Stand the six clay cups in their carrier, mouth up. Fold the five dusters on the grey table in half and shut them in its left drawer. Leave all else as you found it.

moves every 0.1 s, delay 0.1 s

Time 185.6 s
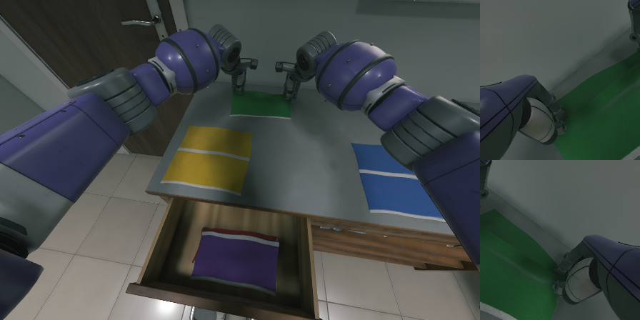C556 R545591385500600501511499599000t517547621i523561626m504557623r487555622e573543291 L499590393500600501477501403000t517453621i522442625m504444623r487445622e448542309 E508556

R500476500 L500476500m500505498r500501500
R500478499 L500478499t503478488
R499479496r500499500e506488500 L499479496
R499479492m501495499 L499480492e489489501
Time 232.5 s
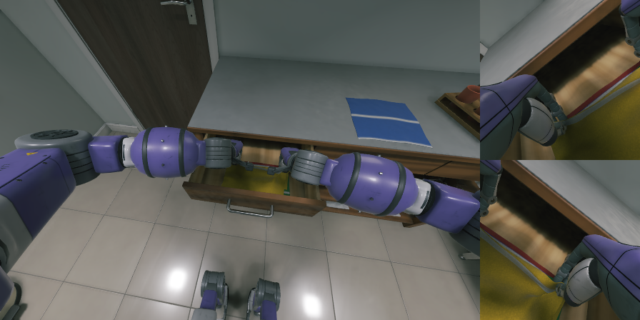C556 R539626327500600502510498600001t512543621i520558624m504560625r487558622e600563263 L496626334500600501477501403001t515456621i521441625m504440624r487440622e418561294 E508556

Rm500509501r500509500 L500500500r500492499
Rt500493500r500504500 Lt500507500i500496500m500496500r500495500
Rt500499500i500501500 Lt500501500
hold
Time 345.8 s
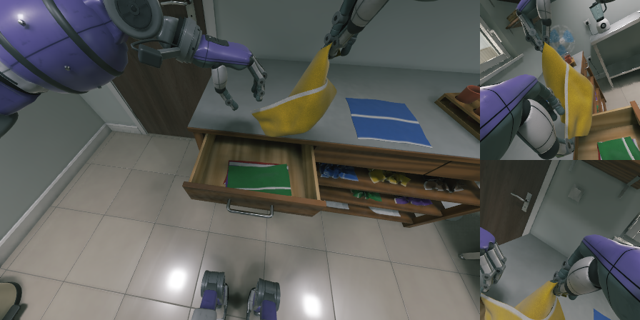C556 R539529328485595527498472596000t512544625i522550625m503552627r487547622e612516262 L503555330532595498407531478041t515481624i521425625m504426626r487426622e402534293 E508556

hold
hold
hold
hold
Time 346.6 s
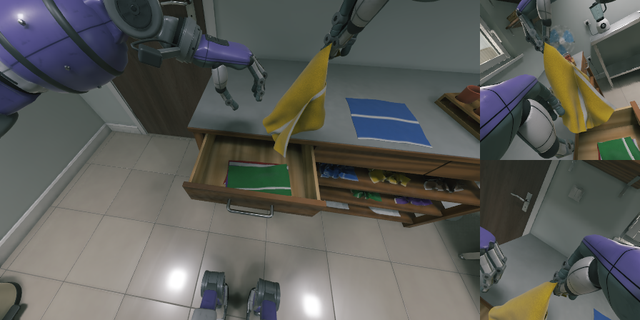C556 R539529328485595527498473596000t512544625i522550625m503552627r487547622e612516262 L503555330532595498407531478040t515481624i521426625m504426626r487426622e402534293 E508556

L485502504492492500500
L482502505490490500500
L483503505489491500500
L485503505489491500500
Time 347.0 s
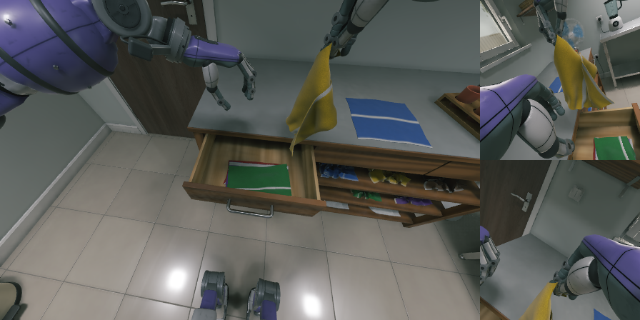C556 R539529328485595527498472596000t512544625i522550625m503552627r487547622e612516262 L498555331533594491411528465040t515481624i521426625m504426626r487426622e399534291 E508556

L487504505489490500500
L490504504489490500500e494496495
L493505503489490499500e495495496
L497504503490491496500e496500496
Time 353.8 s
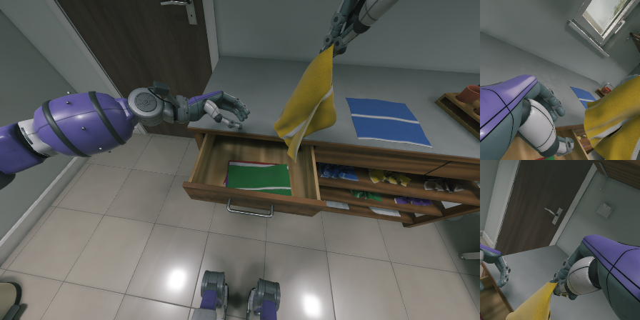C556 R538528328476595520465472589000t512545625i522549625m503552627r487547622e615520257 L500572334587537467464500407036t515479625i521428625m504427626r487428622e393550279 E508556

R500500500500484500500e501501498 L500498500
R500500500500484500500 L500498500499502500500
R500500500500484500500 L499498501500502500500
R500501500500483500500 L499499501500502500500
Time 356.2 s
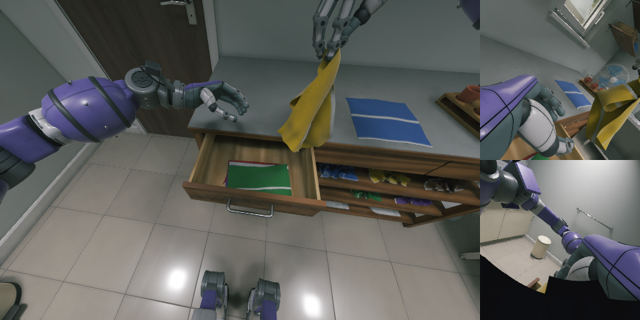C556 R537528325477595480406473479000t512545625i522549625m503552627r487547622e594524282 L499567334579534450446500416036t515479625i521428625m504427626r487428622e397551283 E508556

R499500500500491500500 L500499500
hold
hold
R500500500500500499500
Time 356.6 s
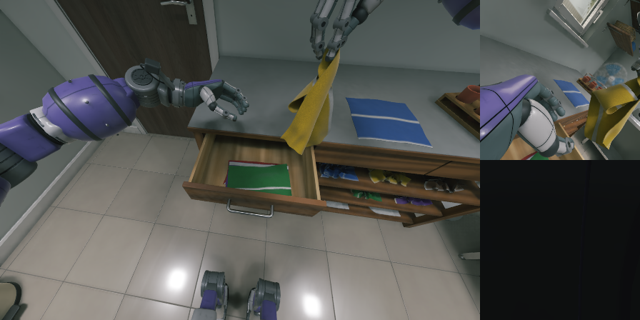C556 R537528325479595478409472468000t512545625i522549625m503552627r487547622e589523286 L499566334579534449445500416036t515479625i521428625m504427626r487428622e398551284 E508556

hold
hold
hold
hold
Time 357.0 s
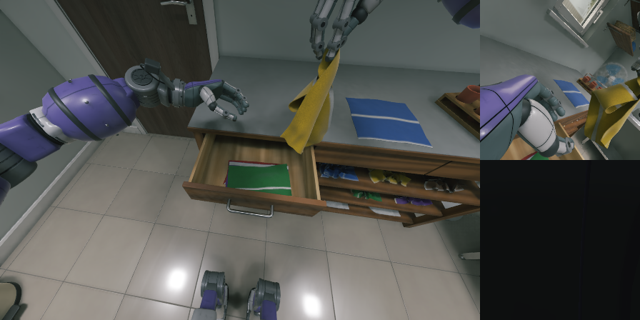C556 R537528325480595478409473468000t512545625i522549625m503552627r487547622e589523286 L499566334579534449445500416036t515479625i521428625m504427626r487428622e398551284 E508556

hold
hold
hold
hold
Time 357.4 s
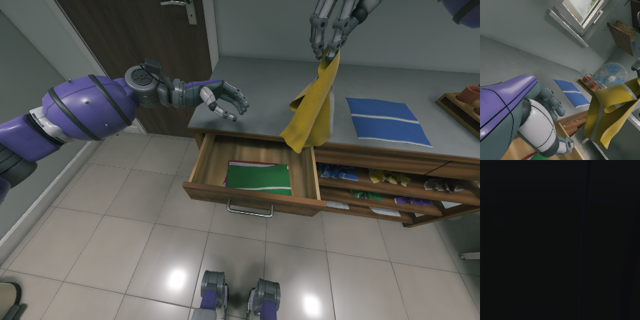C556 R537528325479595478409473468000t512545625i522549625m503552627r487547622e589523286 L499566335579534449445500416036t515479625i521428625m504427626r487428622e398551284 E508556

hold
hold
hold
hold
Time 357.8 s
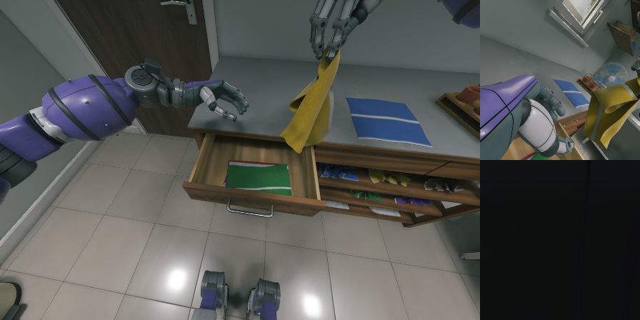C556 R537528325479595478409473468000t512545625i522549625m503552627r487547622e589523286 L499566335579534449445500416036t515479625i521428625m504427626r487428622e398551284 E508556

hold
hold
hold
hold
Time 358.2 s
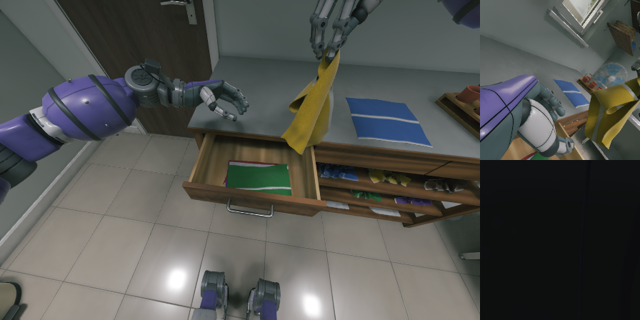C556 R537528325479595478409473468000t512545625i522549625m503552627r487547622e589523286 L499566335579534449445500416036t515479625i521428625m504427626r487428622e398551284 E508556

hold
hold
hold
hold
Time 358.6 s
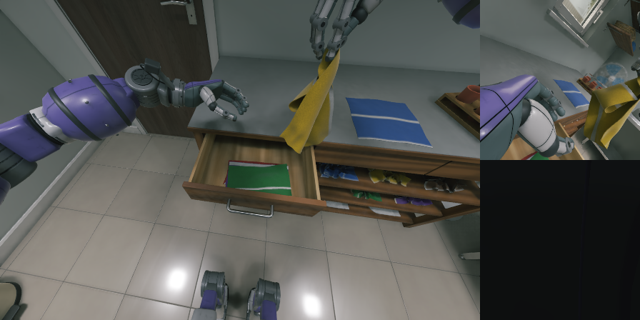C556 R537528325479595478409473468000t512545625i522549625m503552627r487547622e589523286 L499566335579534449445500416036t515479625i521428625m504427626r487428622e398551284 E508556

hold
hold
hold
hold
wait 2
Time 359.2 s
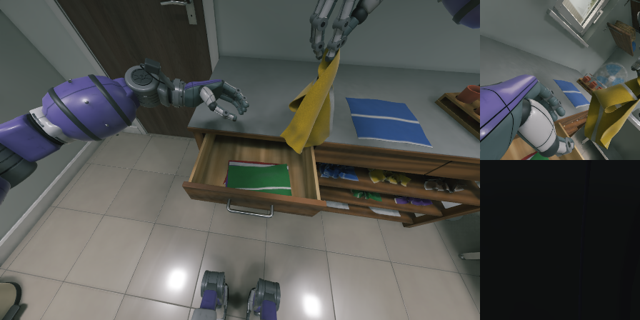C556 R537528325479595478409473468000t512545625i522549625m503552627r487547622e589523286 L499566335579534449445500416036t515479625i521428625m504427626r487428622e398551284 E508556

hold
hold
hold
hold
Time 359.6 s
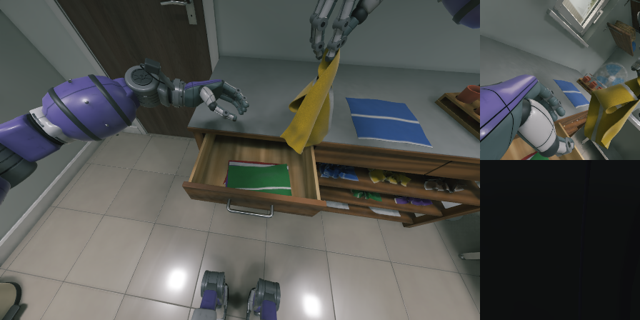C556 R537528325479595478409473468000t512545625i522549625m503552627r487547622e589523286 L499566335579534449445500416036t515479625i521428625m504427626r487428622e398551284 E508556

hold
L507497494i500501500m500501500
L515494488500499500500t500499500r500501500
L518493485500498500500t500495499i500502500m500502499
L517494486500497500500t500499500i500501500m500501500
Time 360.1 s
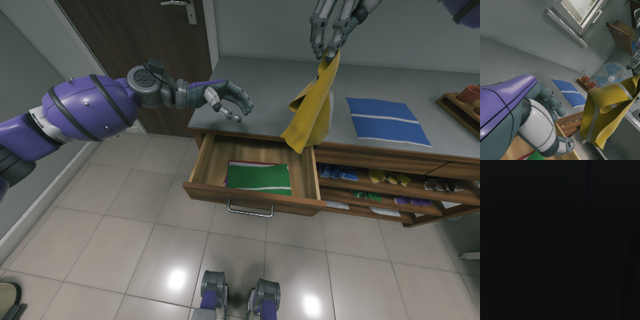C556 R537528325479595478409473468000t512545625i522549625m503552627r487547622e589523286 L503565331579534449446500416035t515478624i521428625m504428626r487428622e398551284 E508556

L517494487500497500500
L517496487500498500500t500501500
L516497488500498500500
L515498489500498500500
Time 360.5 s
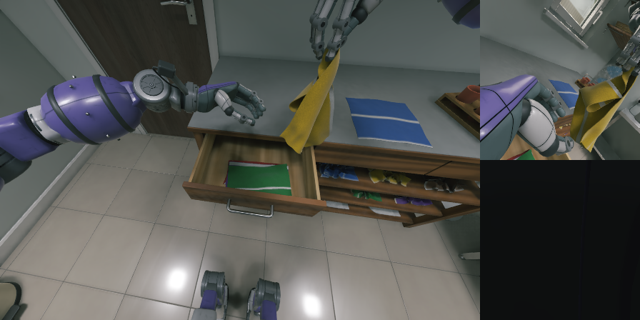C556 R537528325479595478409473468000t512545625i522549625m503552627r487547622e589523286 L510563326581534452449500414033t515477624i521429625m504429626r487428622e397549284 E508556

L515498490500497500500e502489506
L515499490e502488507
L514500491500499500500
L513501492
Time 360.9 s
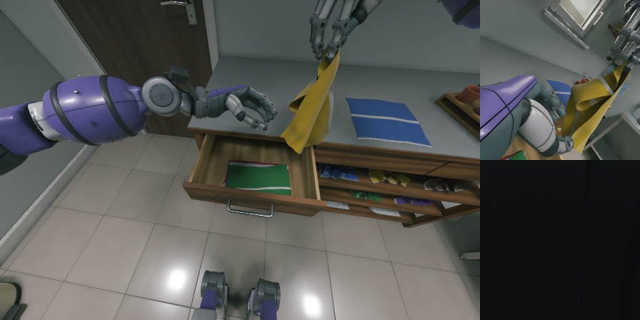C556 R537529325479595478409473468000t512545625i522549625m503552627r487547622e589523286 L516562322582534455452500412033t515477624i521429625m504429626r487428622e398545287 E508556

L513501492
L513503492
L512504493
L512505494
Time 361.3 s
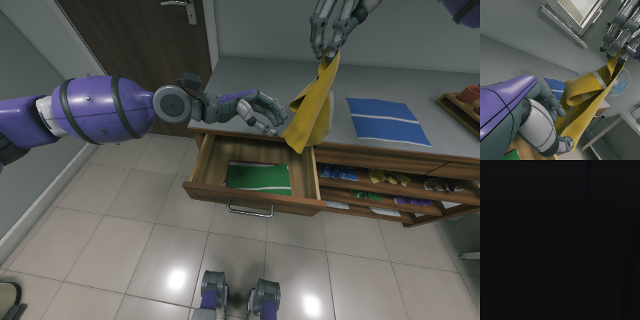C556 R537528325480595478409473468000t512545625i522549625m503552627r487547622e588523286 L521563319582534455452500412033t515477624i521429625m504429626r487428622e401542290 E508556

L512506494500499500500
L511507494
L510507495500500500500
L509508496e506508503
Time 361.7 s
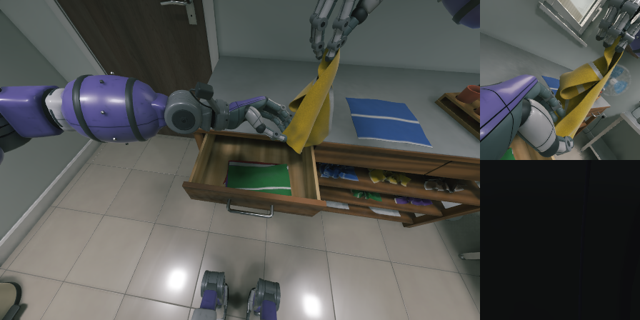C556 R537528325480595478409473468000t512545625i522549625m503552627r487547622e588523286 L526566316583534455452500412033t515477624i521429625m504429626r487428622e404537294 E508556

L505505498e504504502
Le502501501
hold
hold
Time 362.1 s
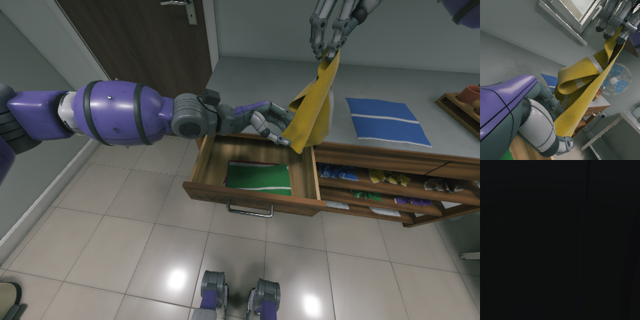C556 R537529325479595478409473468000t512545625i522549625m503552627r487547622e589523286 L528567315583534455453500412033t515477624i521429625m504429626r487428622e406539295 E508556

Lt500496500i500504500m500506499r500505500
hold
Lt500496500i500504500m500505500r500505500
Lt500497500i500504500m500504500r500505500
Lt499497500i500504500m500504500r500505500
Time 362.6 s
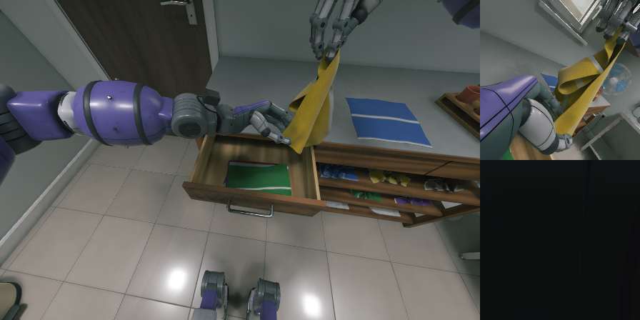C556 R537528325479595478409473468000t512545625i522549625m503552627r487547622e589523286 L528567315583534455453500412023t516473624i521434625m504435625r487434622e406539295 E508556

Lt499497500i500504500m500505500r500505500
Lt500496500i500504500m500505500r500505500
Lt500496500i500504500m500505500r500505500
Lt500496500i500505500m500505500r500505500
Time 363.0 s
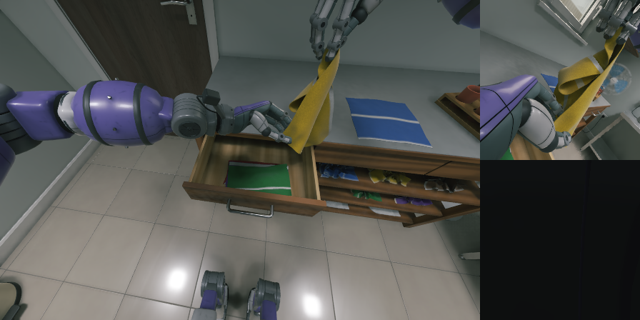C556 R537528325479595478409473468000t512545625i522549625m503552627r487547622e589523286 L528567315583534455453500412014t515469624i521439625m504441625r487441622e406539295 E508556

Lt500496500i500505500m500505500r500505500
Lt500496500i500505500m500505500r500505500
Lt500496500i500505500m500505500r500506500
Lt500496500i500505500m500505500r500506500
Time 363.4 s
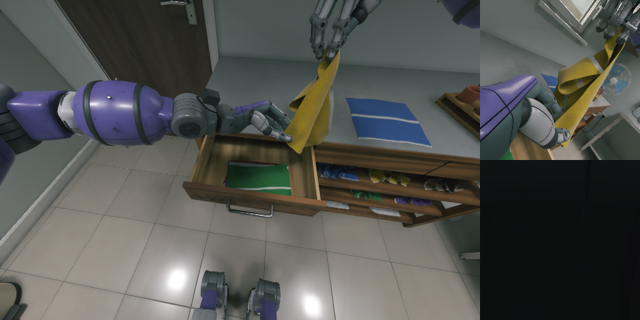C556 R537528325479595478409473468000t512545625i522549625m503552627r487547622e589523286 L528567315583534455453500412003t515464624i521445625m504447625r487447622e406539295 E508556

Lt500496500i500505500m500505500r500505500
Lt500496500i500506499
Lt500494500
Lt500493499
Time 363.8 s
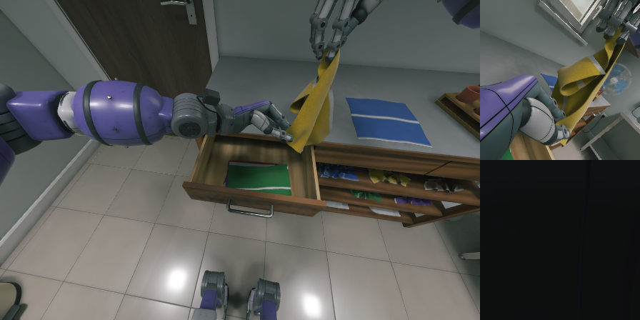C556 R537528325479595478409473468000t512545625i522549625m503552627r487547622e589523286 L528567315583534455453500412000t515462625i521449626m504451626r487453622e406539295 E508556

Lt500490497i499507498m501504498
Lt502478491i498514494m501508496
Lt503467484i497520491m501511494
Lt504466483i498522490m501511494
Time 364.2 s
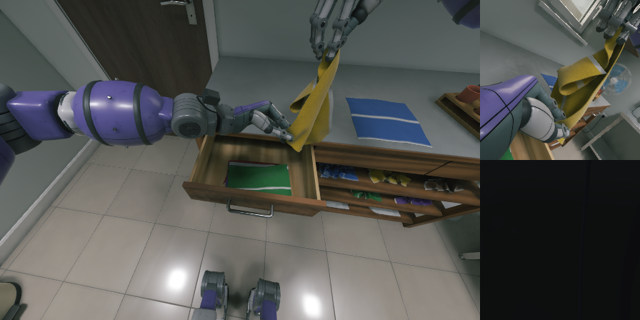C556 R537528325479595478409473468000t512545625i522549625m503552627r487547622e589523286 L528567315583534455453500412000t516460625i521449626m504453626r487453622e406539295 E508556

hold
Lt503466483i497521490
hold
hold
hold
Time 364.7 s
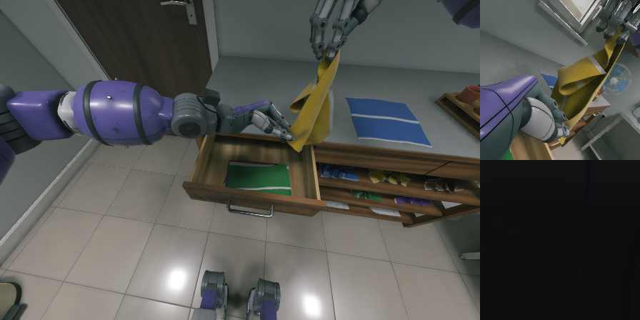C556 R537528325479595478409473468000t512545625i522549625m503552627r487547622e589523286 L528567315583534455453500412000t516460625i521450625m506453626r487453622e406539295 E508556

hold
hold
R502502499500506500500 L495499501501499503500
R504504499501513500500 L490499503503498506500
R505506498502517499500e526505481 L489499504504497508500
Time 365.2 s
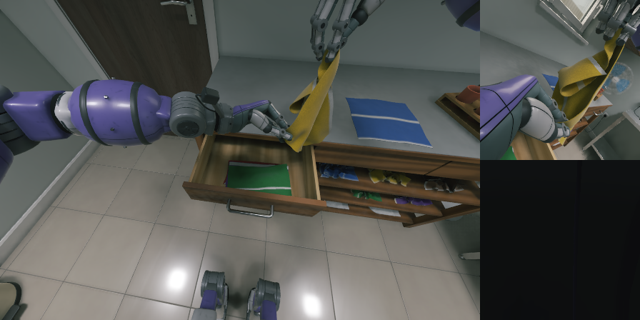C556 R537529325478595479407473474000t512545625i522549625m503552627r487547622e590523285 L527567316582537457453500411000t516460625i521450626m506453626r487453622e406539295 E508556

R505506498502518499500 L489498504505497508500e492503493
R505506498501518500500 L488498504504497508500
R505506499501517500500 L488499504504497508500
R504506499502517499500 L489498504504497508500
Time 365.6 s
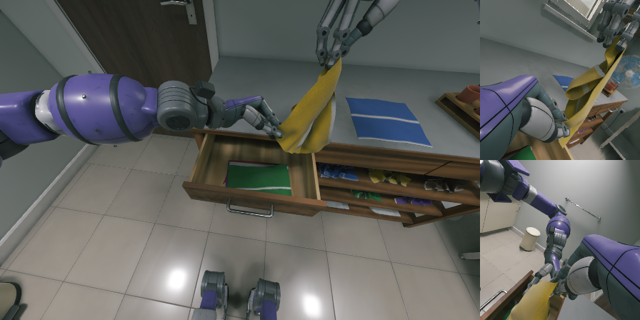C556 R539532324475596487403474498000t512545625i523550626m503552627r487547622e600526277 L522567318579549463457500410000t516460625i521450626m506453626r487453622e402540292 E508556

R504507499502518499500 L489498504505497508500
R504506498501517500500 L490498504505497508500
R503506498501517500500 L490498503504497508500
R502507499502517499500 L490498503504497508500
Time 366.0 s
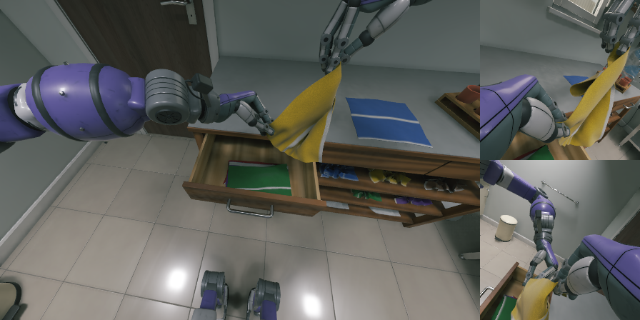C556 R541534324474596495405475521000t512545625i523550626m503552627r487547622e608528269 L517567320574560470461501408000t516460625i521450626m506453626r487453622e400537290 E508556

R502507499502517499500e514498480 L490498504504497508500
R502507498501517499500 L490498504504497508500
R502507498501517500500 L490498504504497508500
R501508499502518499500 L491498503504497509500
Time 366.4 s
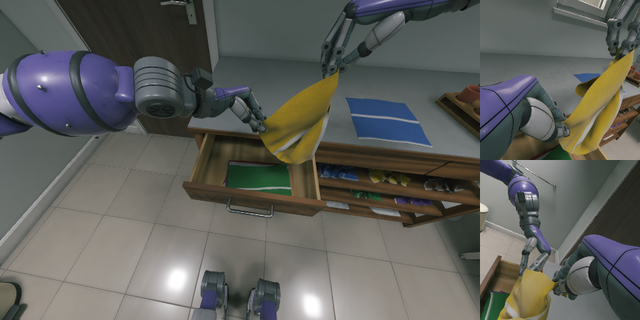C556 R542537324476597504413476543000t512545625i522550626m503552627r487547622e614528261 L513566322568570477466503406000t516460625i521450626m506454625r487453622e398535290 E508556

R501508500502518499500 L492498503504497509500
R500507499500517499500 L492498503504497509500
R500508499499516499500 L491498503504497509500
R499508499499516499500 L491497503504497510500
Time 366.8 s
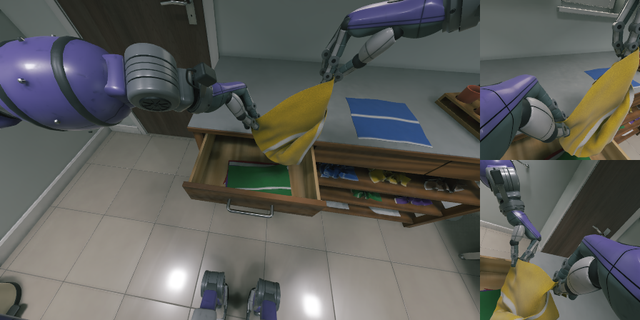C556 R542541324479597511426477564000t512545625i522550626m503552627r487547622e617527254 L508566323559579484469504405000t516460625i522450626m506454625r487453622e398532290 E508556

R499508499499517499500 L492497504504496510500
R499508499499517498500 L493496504504496510500
R500508500499517498500 L493496503504496510500e507487506
R499509500498516498500 L493495503504497511500
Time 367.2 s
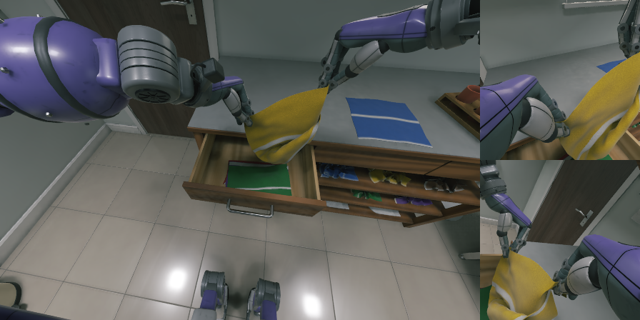C556 R542544324484598514443479580000t512545625i522550626m503552627r487547622e618527252 L505565325548587492474506404000t516460625i522450626m506454625r487453622e400529292 E508556

R499509499498516499500e499497503 L493495503504497511500
R499509499499517499500e497495505 L492495503504497510500
R499509499499517498500 L493495503504496510500
R499509499499516498500 L493494503504496510500
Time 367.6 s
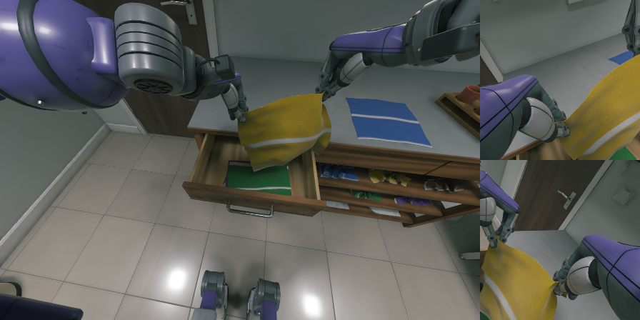C556 R542548324489598516463482591000t512545625i522550626m503552627r487547622e617526254 L501563326535594499478508403000t516459625i522449626m506454625r487453622e402524294 E508556

R499510499499516499500 L493494503504496510500
R499510499499517499500 L494494503504497510500t503467483
R499510499499517498500 L494494503503497510500
R499509500499517498500 L494494503503496511500
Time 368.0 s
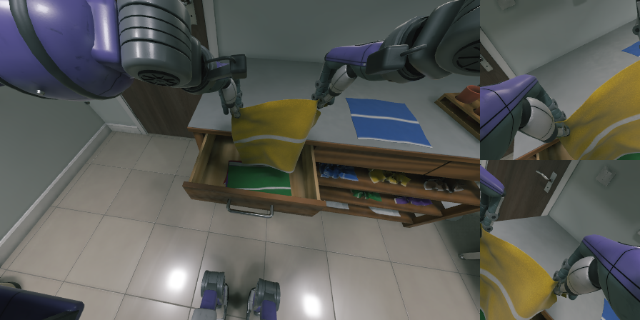C556 R542552323495599516486484598000t512545625i522550626m503552627r487547622e615526258 L498561328521598506481510402000t516459625i522449626m506454625r487453622e406520297 E508556

R499509499499516499500 L494493504504496511500
R499510499498516499500 L494493503504497510500
R499511499498516498500 L495493503504497509500
R499506500499510498500 L497496502503498506500
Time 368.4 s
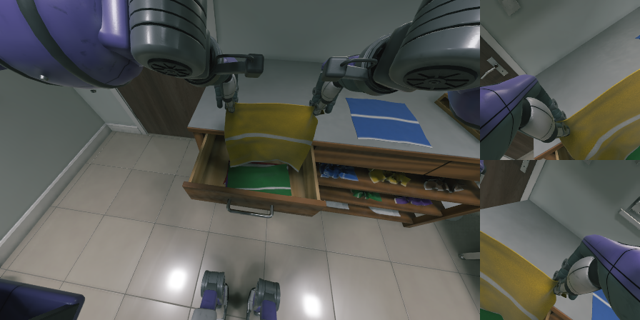C556 R541556323500599514509486599000t512545625i523550626m503551627r487547622e610527266 L495558329506599512485513402000t517459625i522449626m506454625r487453622e411515299 E508556

L499499501
hold
R500500499500500500500
hold
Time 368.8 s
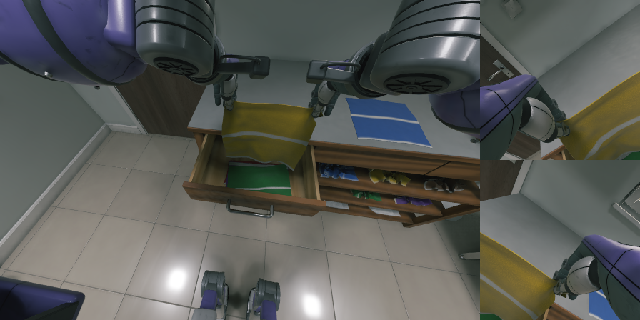C556 R541557323502599514514486598000t512545625i523550626m503551627r487547622e608527269 L494557330502599514485514402000t517459625i522449626m506454625r487453622e413514300 E508556

hold
hold
hold
hold
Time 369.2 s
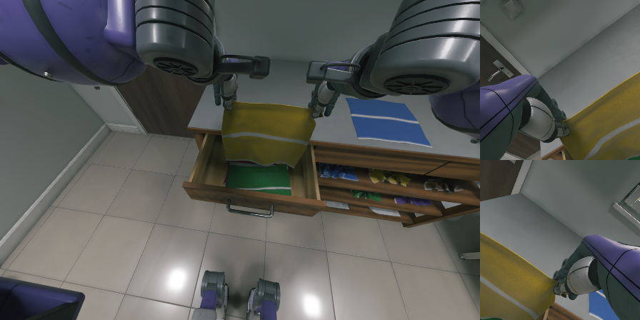C556 R541557323502599514514486598000t512545625i523550626m503551627r487547622e608527269 L494557330502599514485514402000t517459625i522449626m506454625r487453622e413514300 E508556

hold
hold
hold
hold
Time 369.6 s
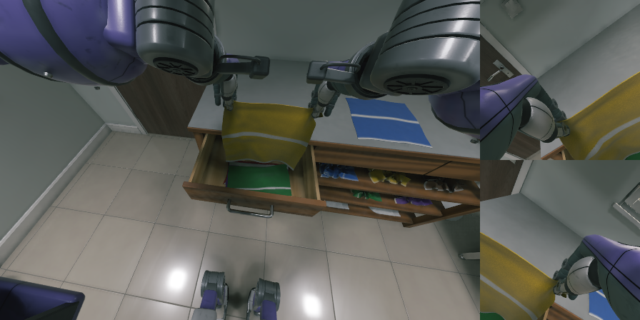C556 R541557323502599514514486598000t512545625i523550626m503551627r487547622e608527269 L494557330502599514485514402000t517459625i522449626m506454625r487453622e413514300 E508556

hold
hold
hold
hold
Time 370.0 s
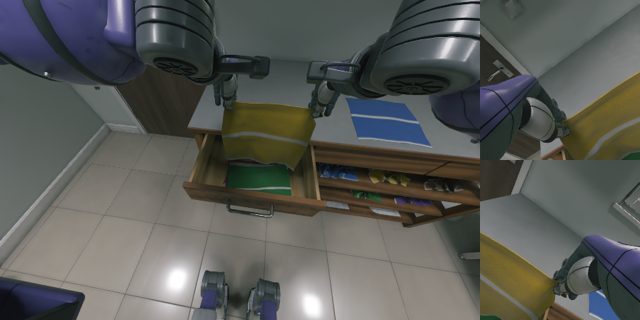C556 R541557323502599514514486598000t512545625i523550626m503551627r487547622e608527269 L494557330502599514485514402000t517459625i522449626m506454625r487453622e413514300 E508556

hold
hold
hold
hold
